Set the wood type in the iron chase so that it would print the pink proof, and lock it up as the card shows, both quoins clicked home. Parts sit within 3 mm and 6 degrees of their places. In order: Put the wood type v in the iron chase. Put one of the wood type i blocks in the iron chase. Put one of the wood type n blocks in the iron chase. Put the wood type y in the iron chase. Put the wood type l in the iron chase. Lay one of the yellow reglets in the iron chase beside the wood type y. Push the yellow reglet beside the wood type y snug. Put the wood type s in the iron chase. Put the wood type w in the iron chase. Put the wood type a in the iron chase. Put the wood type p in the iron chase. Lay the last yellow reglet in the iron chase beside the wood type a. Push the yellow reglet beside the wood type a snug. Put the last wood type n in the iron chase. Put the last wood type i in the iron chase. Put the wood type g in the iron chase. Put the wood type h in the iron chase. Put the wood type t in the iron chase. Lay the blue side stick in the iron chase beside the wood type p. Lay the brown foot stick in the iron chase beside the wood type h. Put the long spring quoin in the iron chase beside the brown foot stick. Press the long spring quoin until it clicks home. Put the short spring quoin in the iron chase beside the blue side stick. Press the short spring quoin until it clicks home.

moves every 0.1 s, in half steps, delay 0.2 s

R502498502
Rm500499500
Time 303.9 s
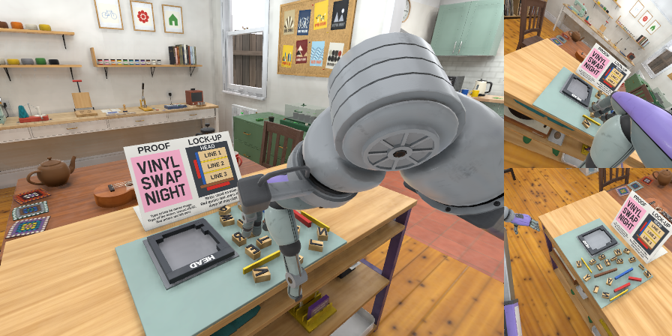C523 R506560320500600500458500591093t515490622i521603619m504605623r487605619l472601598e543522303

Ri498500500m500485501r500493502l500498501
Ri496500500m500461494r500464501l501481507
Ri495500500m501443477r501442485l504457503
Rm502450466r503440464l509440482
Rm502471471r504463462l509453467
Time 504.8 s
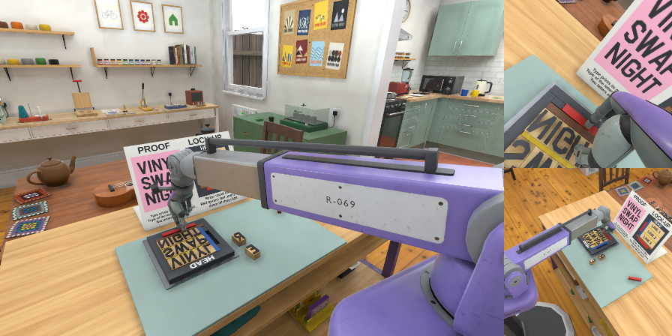C523 R446627429519594472446534577012t515526622i515570623m507536587r491531578l482533570e473566408

R504516496
R504518496i500503501
R504518494496500498500i500505501
R504520494i500506501
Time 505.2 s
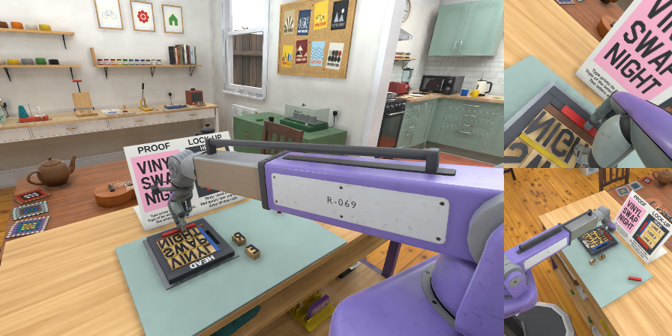C523 R446627430518595473446532578011t515526622i515566622m507536587r491531578l482533570e473566408

Ri500507501
Ri500508501
Ri500509501
Ri500510501
Ri500511501
R504508494t501498500i500513500
R504490494t501497500i500515500
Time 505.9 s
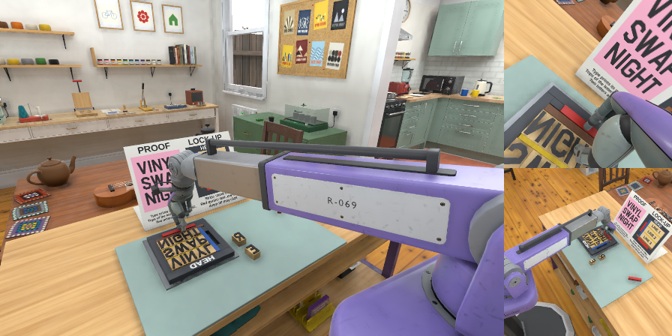C523 R446627430518595473446532578010t515526622i515566623m507536587r491531578l482533570e473567408

R520476507498494498500i500515500
R548468527502486502500t500499500
R577472545506480504500i500496500
R599484554508474506500i500492500
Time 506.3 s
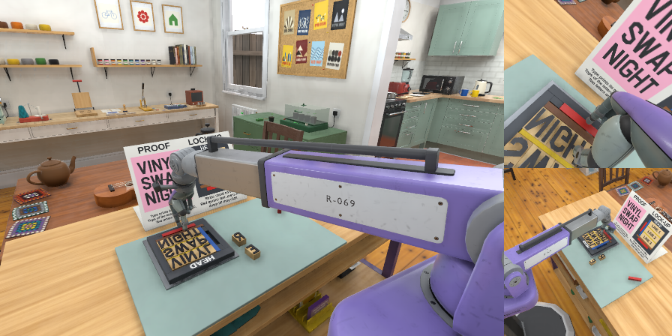C523 R448625431520594473444533576020t515523622i515581623m507536587r491531578l482533570e474565408

R608494561509470509500i500492500
R610498563509470509500
R610498563507470508500
R610498563507470510500
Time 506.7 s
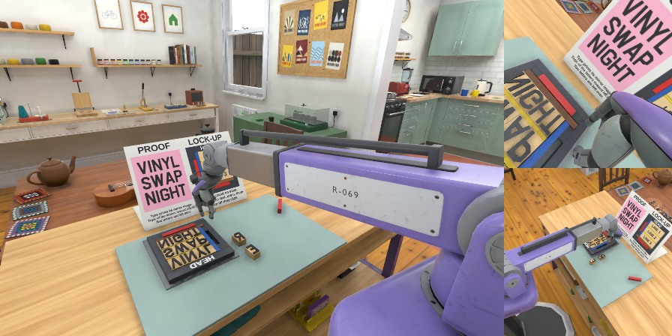C523 R467622442519597482429526566017t515523622i515573623m507536587r491531578l482533570e493562415

R612498563507470510500
R610498563507470510500
R610500563507470510500
R610500563505470510500
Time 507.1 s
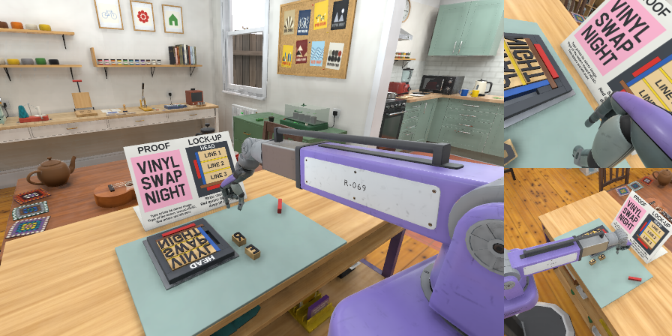C523 R489622456514599491415517551016t515523622i515573623m507536587r491531578l482533570e517564426

R612500565505470510500
R610500565503470510500
R604502561503472510500
R595506554503474510500
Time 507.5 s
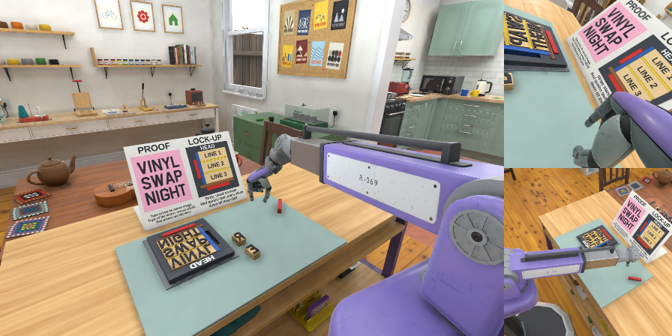C523 R511622469508600497406508532016t515523622i515573623m507536587r491531578l482533570e539565440

R575508543501480508500
R554506530502486506500
R533504518
R514502507500496500500
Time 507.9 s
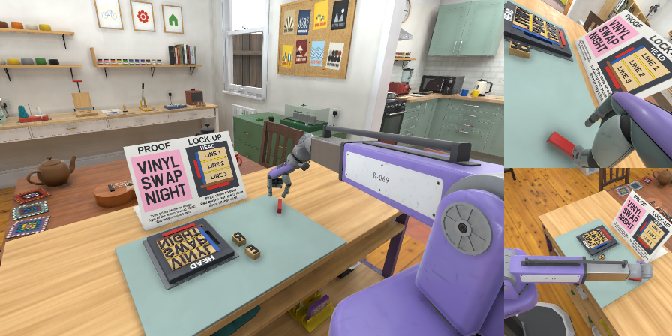C523 R528623480501600500401501516016t515523622i515573623m507536587r491531578l482533570e558568453

hold
R500498498500500500500
hold
R500500496t500501500i500496500
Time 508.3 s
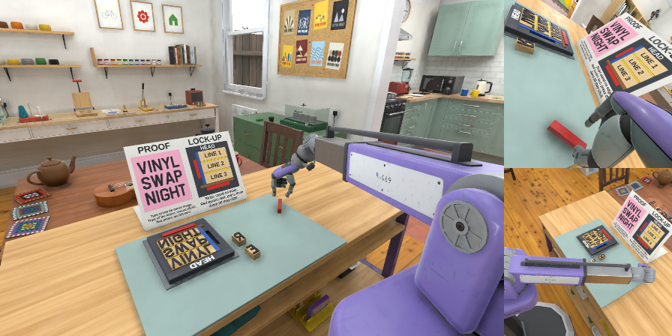C523 R531624481500600500401500513016t515523622i515573623m507536587r491531578l482533570e562569457

R499514488t500504500i500492499
R497528478
R497532480t500505500i500495500
R499528490t500505500i500499500
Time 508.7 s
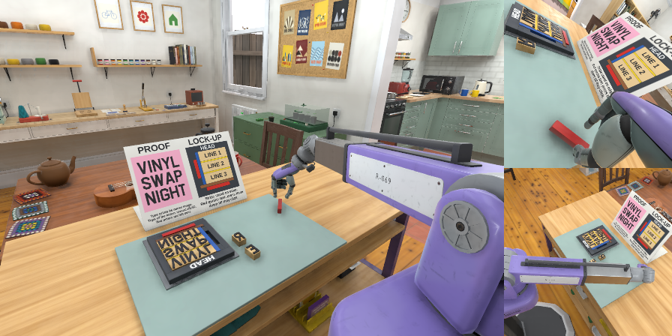C523 R531626480500600500401500514011t515525622i515567623m507536587r491531578l482533570e562570456

R500520498t500505500
R502514500t499505500i500497500
R502508500t500505500i501496500
Rt500505500i501495499
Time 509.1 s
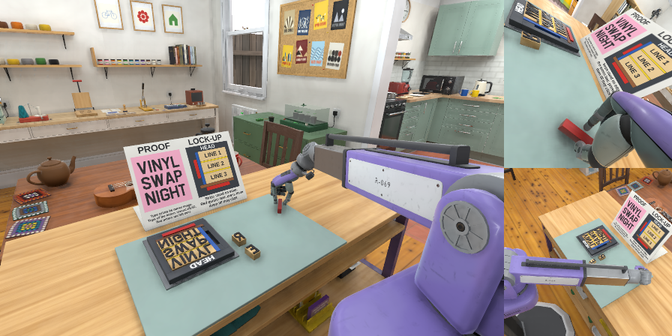C523 R531632478500600500401500514005t515531622i515565623m507536587r491531578l482533570e562575454

Rt500505500i501495499
Rt500502499i500498500
Rt501507497i501493499m500499498r500500497l501499499
Rt502513494i502487496m500498496r500499496l501499496
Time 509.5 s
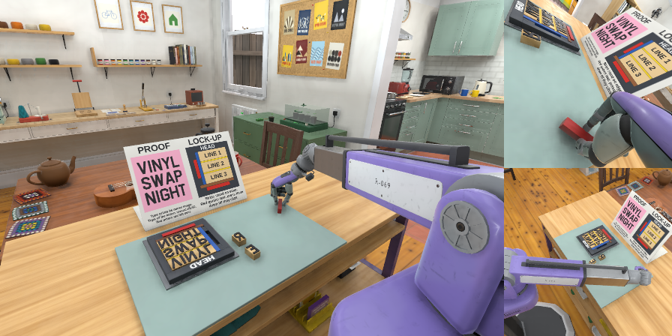C523 R531632478500600500401500514000t515534623i516561622m507536587r491531578l482533570e562576454

Rt501514494i502484496m500498496r500499496l502499496
R500488498t501515494m500498496r500499496l502499496
R500470498m500498496r500499496l501500496
R485452485500494500500m500499496r500499496l501499496
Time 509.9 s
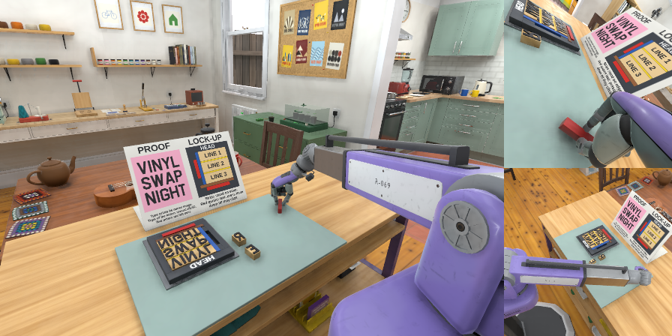C523 R531632478500600500401500514000t515535621i516560622m507534583r492530575l483532566e562576454

R459446459500484500500m500499496r500499496l501499496
R430454433500474500500m500499496r500499496l501500496
R411476418500468500500t502515494m500499496r500499496l500500497
R403492412500466500500m500499496r500499496l500500498
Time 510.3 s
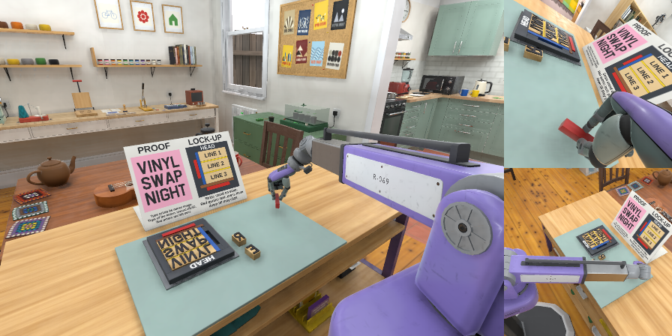C523 R525624473500600500400500507000t515535622i516559622m507533578r492529571l484530561e559570452

R402498410498464500500m500500496r500500496l500500498
R400498409498462502500
R398498409500462502500
R400500409500464502500t503516494m500501497r500500497
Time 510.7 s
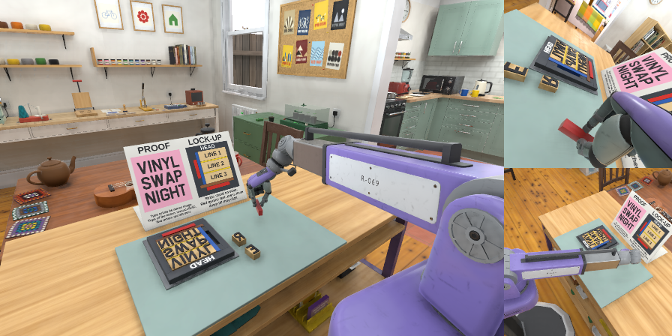C523 R505622456501600500402501482000t515534622i516559622m507532573r492528566l483531557e542567442

R400500407498464502500
R405502414498466502500
R417508425500468502500
R434510440500474500500
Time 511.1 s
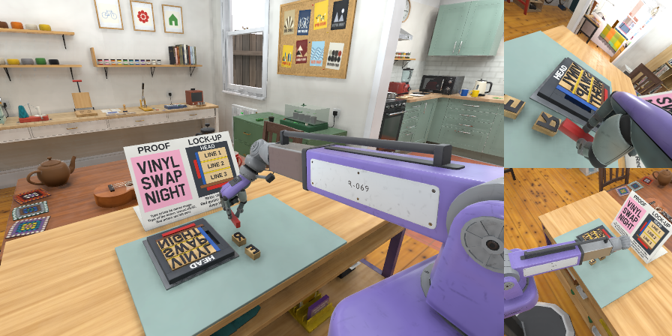C523 R484622437500600500409501458000t515534622i516559622m507533570r492528565l483531556e522567432

R453510457498482500500
R474506474498490502500
R491502489
hold
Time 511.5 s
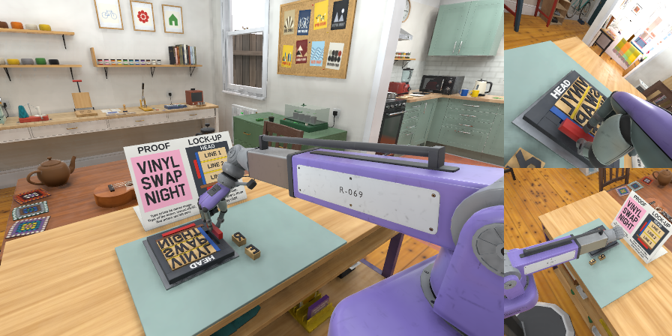C523 R472624426501600500417501444000t515534622i516559622m507533570r492528565l483531556e507569425

hold
R498502500500504502500
R496506500500508504500
R498510500500508504500
R502508500
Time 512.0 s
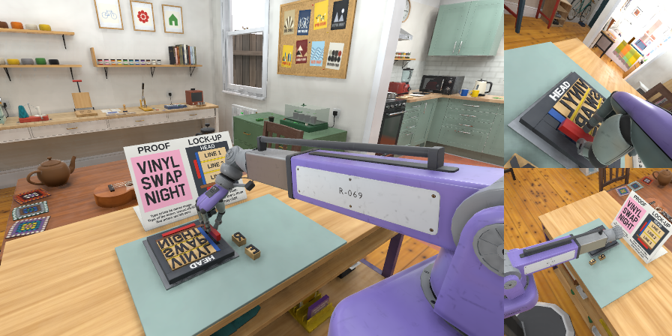C523 R471625425500600500417500444000t515534622i516559622m507533570r492528565l483531556e506570424

R498504498
R496500496502500502500
R500502494508500506500
R508504495511500509500
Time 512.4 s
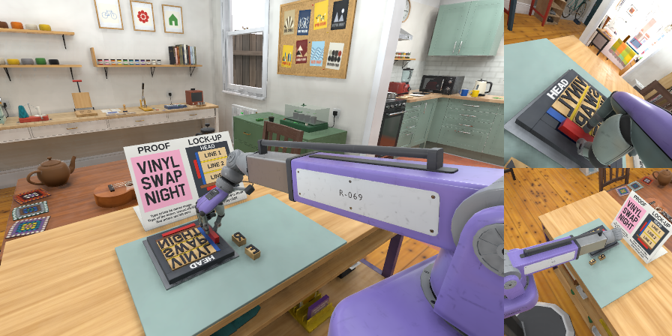C523 R470627425498600500416498446000t515534622i516559622m507533570r492528565l483531556e506572423

R510504493510500507500
R508504493502500502500
R504508496494500496500
R500512502487500491500
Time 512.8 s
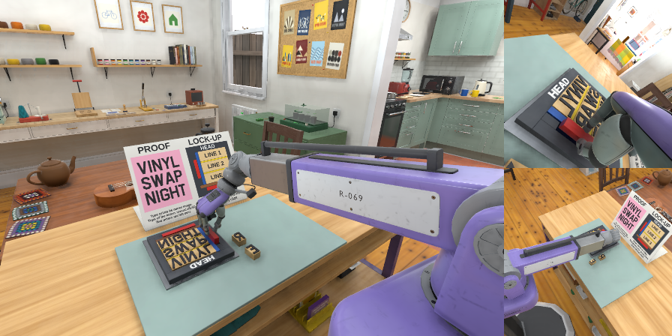C523 R470627425494600506416498446000t515534622i516559622m507533570r492528565l483531556e509572420

R498512504489498491500
R500512502i502489497
hold
hold
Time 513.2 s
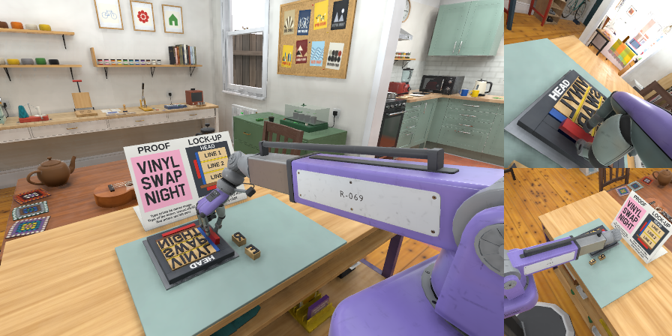C523 R470628425498600499416498446000t515533622i516557621m507533570r492528565l483531556e507573423

R500510500t501513496i501492498
R500512502t500504499i500497500r500500499
Rt500499500i500501500r500500501
Rr499500500
Ri500501500r500500499
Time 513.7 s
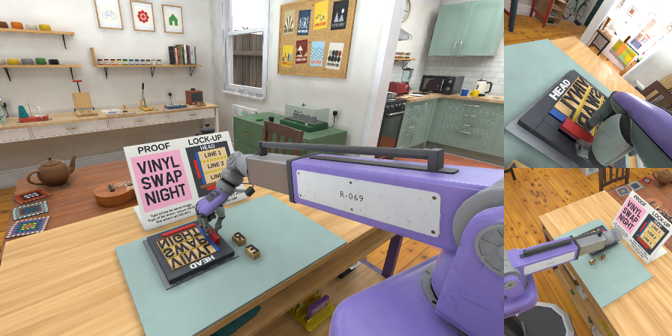C523 R470628425498600499416498446000t515532622i516558621m507533570r492528565l483531556e506573423

Rt500499500r500500499
Rt500497500i499503501
R502498500t500493499i499508501m500500505r500500503l500500503
R502494500t500492499i499512501m500501511r500501506l499500508
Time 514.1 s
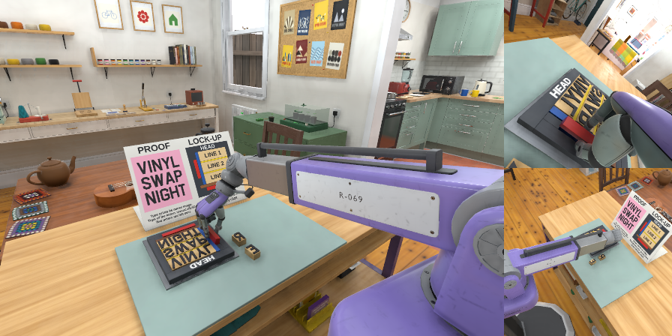C523 R470629425499600499416498446001t515530622i516560622m507533570r492528565l483531556e506574423

R502488500500500498500t500495500i499509501m500502508l499500506
R504484500505500492500t500499500i499509500m500501503r499503506l499501509
R506484502511498485500t500502500i499508500m500502507r499502506l500501506
R512484505516498475500t500502500i500501500m500501503r499502506l500501506
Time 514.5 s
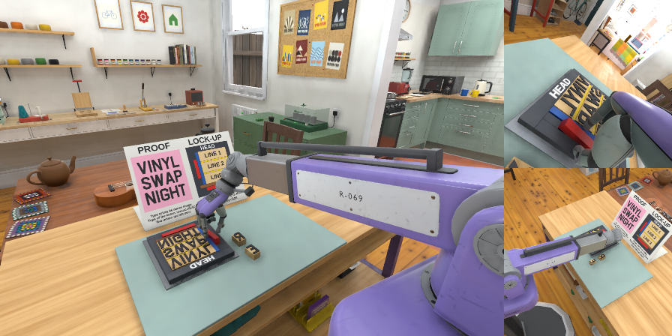C523 R470628425500600499416499446013t515523622i515568623m507534579r492529571l482531563e506573423

R514486507520496471500m500501503r500501503l500501502
R514488507520496471500i500498500m499501503r500500501l500501502
R512488507520496475500l500501502
R510490505513498481500i500499500m500501503
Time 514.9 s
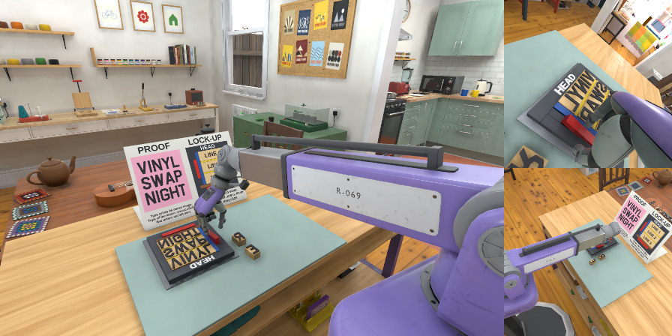C523 R473626427516598511419520445013t515525622i515571623m507535583r491532578l482532569e501567420

R508494503509498489500
R504496500504500494500
hold
hold
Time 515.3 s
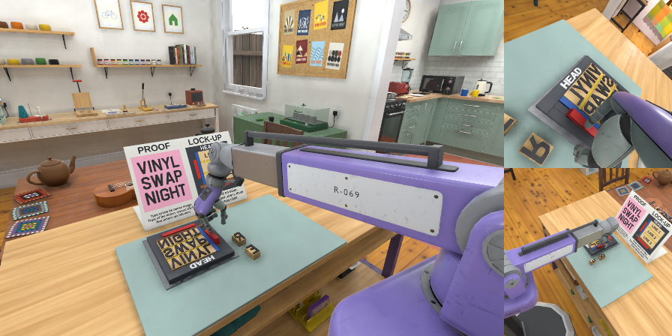C523 R475624428528594519423534446013t515525622i515570623m506536586r491531578l482532570e496564417

hold
R509492489
R516486477
R524484463
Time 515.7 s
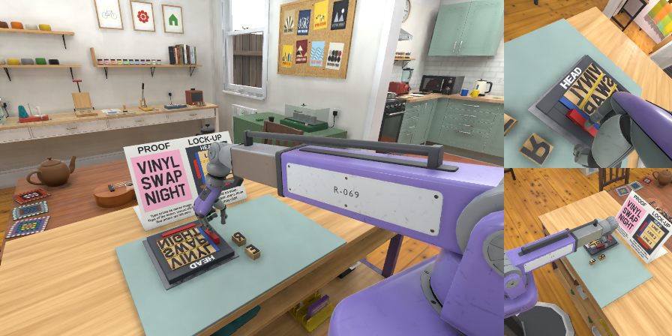C523 R475624428528594520423534447013t515525622i515570623m507536586r491531578l482532570e496564417

R531488458
R531496460
R526504468
R515512479
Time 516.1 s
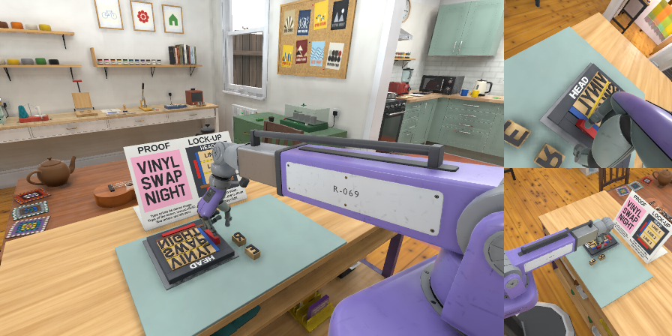C523 R479622420528594520423534447013t515525622i515570623m507536586r491531578l482532570e500561410

R509520491
R502522498
R500516504
R498508506
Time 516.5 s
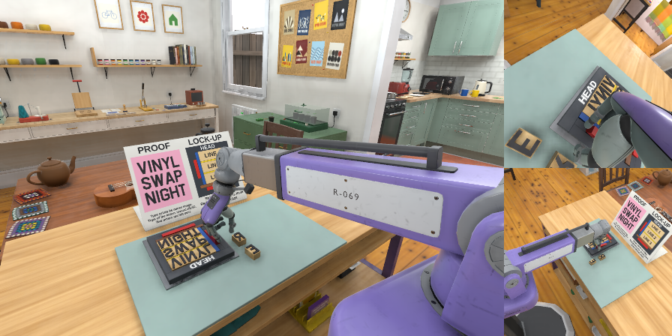C523 R482625417528594520423534447013t515525622i515570623m507536586r491531578l482532570e503563406

R497502508
R497500508
R498500506
R500502504
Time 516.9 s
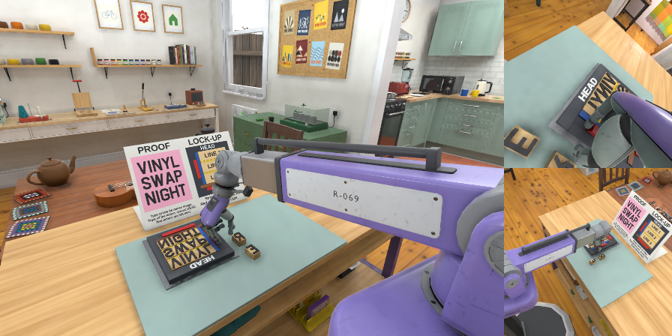C523 R481627418528594519423534447013t515525622i515570623m507536586r491531578l482532570e503566407

R502504502
Ri499501500
hold
hold
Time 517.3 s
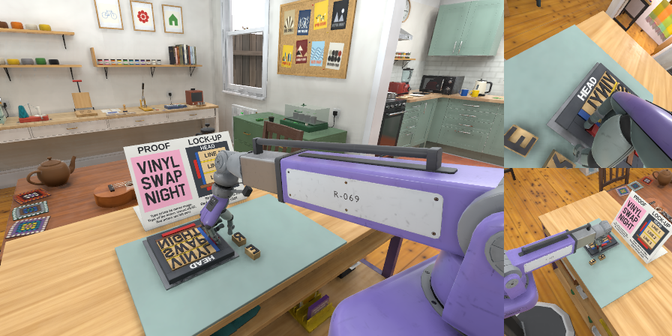C523 R481627418528594519423534447013t515525622i516569623m507536586r491531578l482532570e502566408

Ri498502500
R500502504
hold
hold
R500502504i498503500
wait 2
R504500498t500503500i500496499
R508496495t500505500
R508484493
R506470494500500500500t500504500i500501500
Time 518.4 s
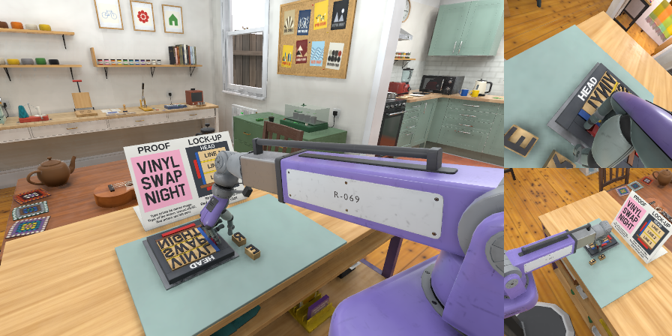C523 R481628418528594519423534446012t515525622i515568623m507536586r491531578l482532570e502566408

R500470502
R493476512498500502500
R483488519485502509500t500502499i500502500l501500500
R472498524471504518500t500507498i500496500m500499497r500499497l501500498
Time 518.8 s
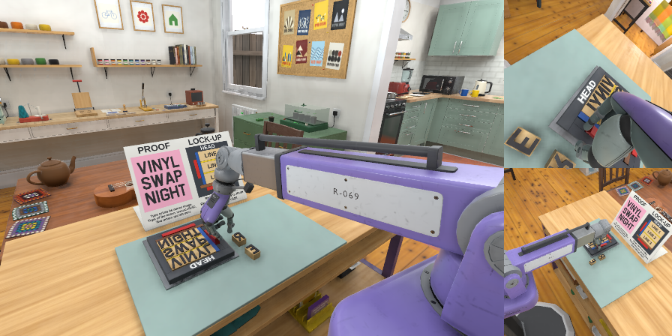C523 R481623418528594520423534446005t516531622i516566622m507536586r491531578l482532570e503563407

R466504528464504524500t499500500i499502500m499500500r500500499l500500501
R468506528464502524500i499500500m500500501r500500501l500500501
R477506521473502520500t500497501i500502500r500500501
R485506515481502515500t501505499i501496500m500500499r500500499l501500500
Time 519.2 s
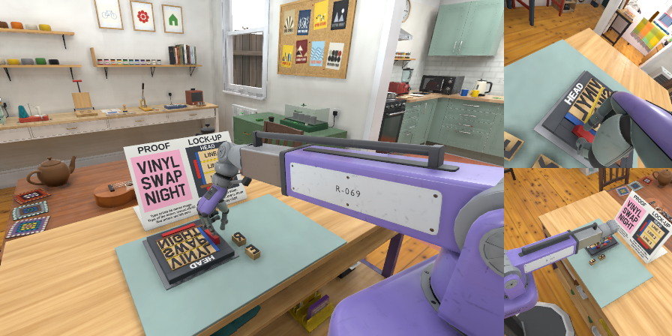C523 R476623421518598504419517444001t515535621i515565622m506536585r491531577l482532569e502565419

R494502506490500507500t500499500i500503500m499500500r500500499l501500501
Ri499500500m500500501
Rt500499500i499500500m500500501
Rt501506499i501493499m500499498r500499498l501500499
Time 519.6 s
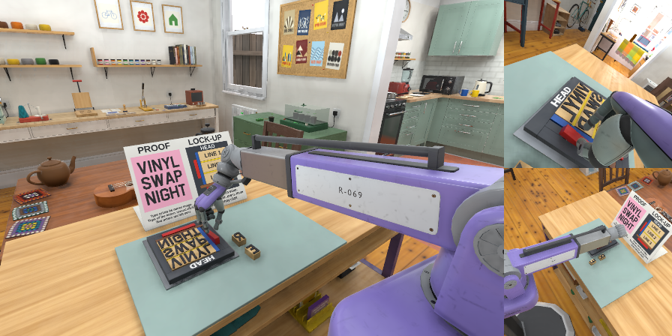C523 R471624424508599489418500443001t515535621i516565623m506536586r491531578l482532570e502570429

Rt500499501i500498500m500501500r500500499l500501500
R502504500t500502500i500497500m500500499
R502514500t500496501i500502500m500501501r500500501
R504520500t500497500i500501500
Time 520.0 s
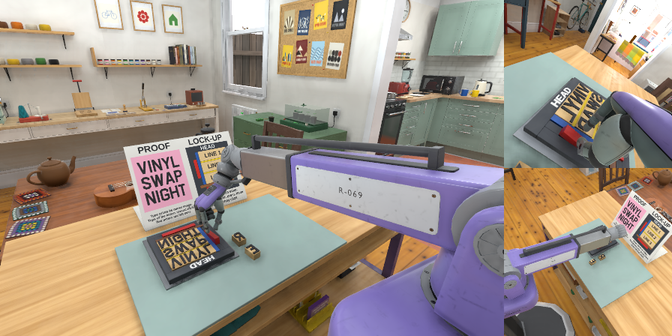C523 R471624424508599488418500443000t516535621i516563622m506536586r491531578l482532570e502570429

R504518500m500500501
R502512500r500500499
R502508498r500500499
hold
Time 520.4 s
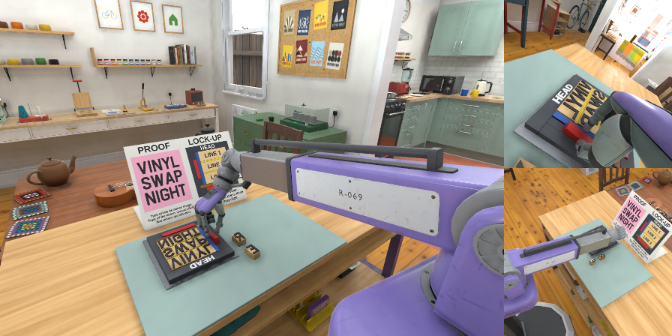C523 R471628424508599488418500443004t515532622i516564622m506537587r491531579l482533570e502573429

hold
R502498500
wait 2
Rt500501500i500503500
R502500498t500504500i500500501
Ri500501500
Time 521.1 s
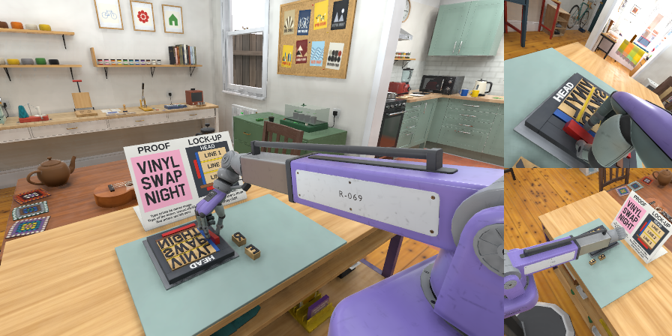C523 R471629424508599488418500443004t515531622i516564622m506536587r491531578l482533570e502574429

Rt500504500
R502498500t500503500i500497499
Rt500501500i501495499
Rt500498500i500498500
Rt500502499i500502500
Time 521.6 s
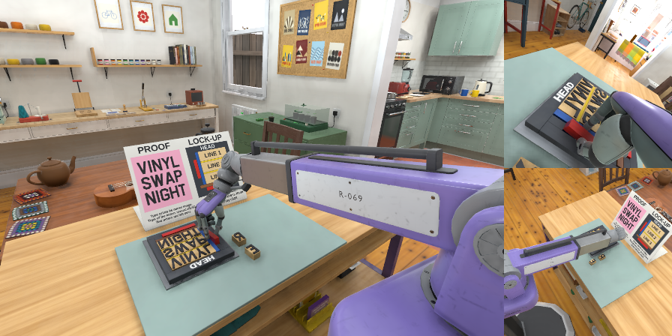C523 R471629424508599488418500443000t515535622i516565623m506536587r491531578l482533570e502574429

Rt501509497i500497499m500499497r500499497l501499498
Rt501515495i501489498m500498496r500499496l501499496
Rt501514495i502487497m500498496r500499496l502499496
Rm501498496r500499496l502500496
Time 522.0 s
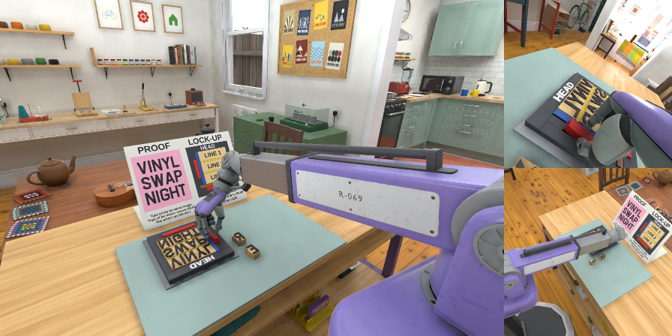C523 R471629424508599488418500443000t516536621i516564622m506536586r492531578l482532570e502574429

Rt501513495i502486496m501498496r500499496l502500496
Rt501514495m500499496r500499496l501499496
R502498498502500502500m500499496r500499496l500499496
R504496498506500504500i502487497m500499496r500499496l500499496
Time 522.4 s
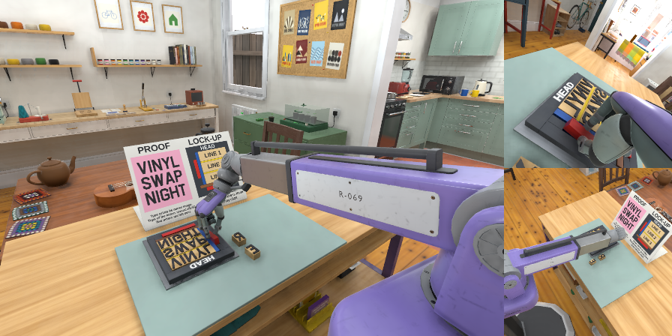C523 R471629424508599488418500443000t515538621i516563622m507534581r492530573l484532564e502574429

R504492496511500509500m500499496r500499496
R504490496515500511500m500499496r500499496l501500498
R504492496513500509500m500499496r500500496l500501498
R502494498510500507500
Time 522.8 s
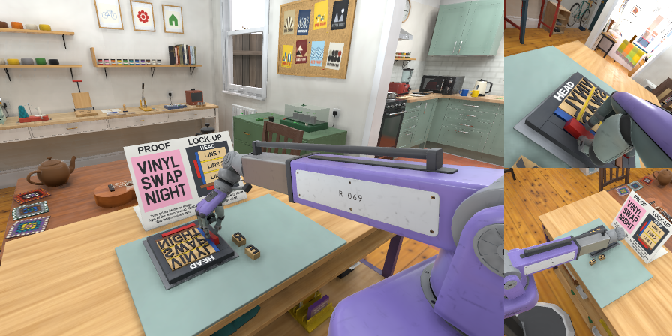C523 R472629424505600492418500443000t515538621i516563622m507533577r492528569l483530559e504574427

R502496500506500504500i502485496m500500497r500500497
R502500500504500504500
R502502498506500504500
R504504496506500504500i502486497m500500498r500501498
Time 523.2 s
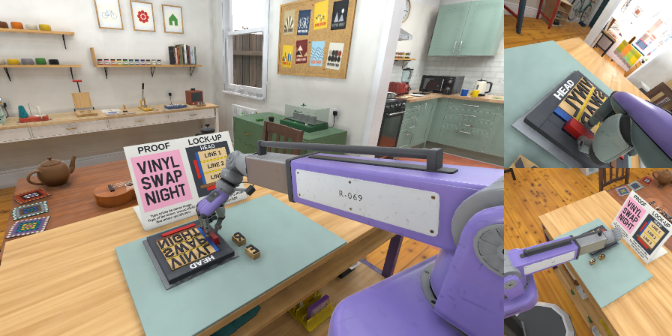C523 R472628424500600500418500443000t515538621i516563622m507532573r492528565l483531557e506572423

R504502496506500504500
hold
hold
R502498500
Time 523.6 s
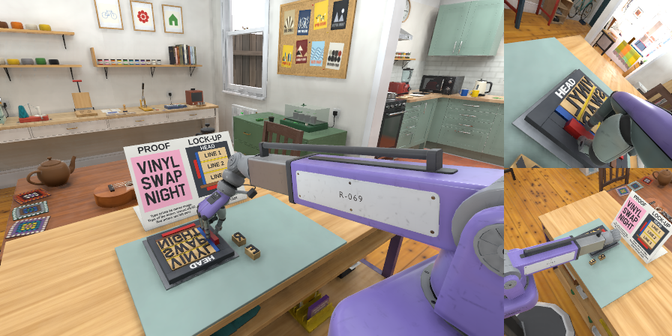C523 R472629424498600503418500443000t515538622i516563622m507532570r492529564l483531556e508573421

hold
hold
R502500498502500502500t501508498i501494499
R502500498504500502500t501500500i500499500r500500501
Rt500499500i500501500r500500501
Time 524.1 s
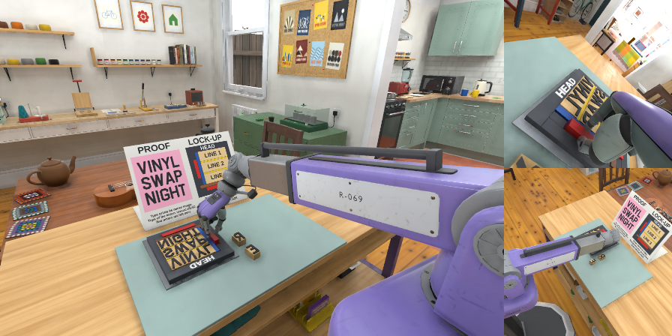C523 R472629424497600504418500443000t515538622i516562622m507532570r492529564l483531556e508573421

Rr500500499
Rt500500499i500501500r500500499
Rt500500499i500501500
Rt500495499i499505500m500500501r500500501
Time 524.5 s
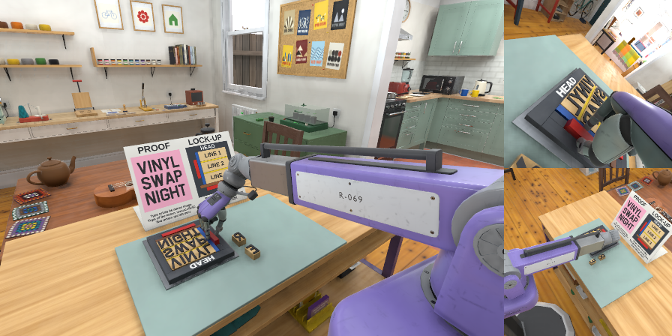C523 R472629424496600505418500443000t515535622i516564622m507532570r492529565l483531557e508573420

Rt499490500i499508501m500500503r500500503l499501504
R502494498t500491500m500502511r499501509l500500505
R502490500500500498500i500507500m500501508l500500509
R504484502505500490500t500498500i499507500r499502508l500501507
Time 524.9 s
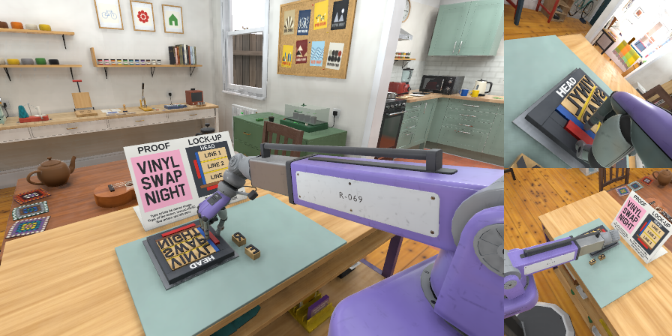C523 R472629424496600505418500443006t515529622i515566623m507532572r492529567l482532559e508573420

R506484506509500483500i500506500m500501505r500502505l499501507
R507486508512502475500i500501500r500501503l500500502
R507486512514502469500i500497500m499501504l500500504
R507488512514502469500m499501503r500500501
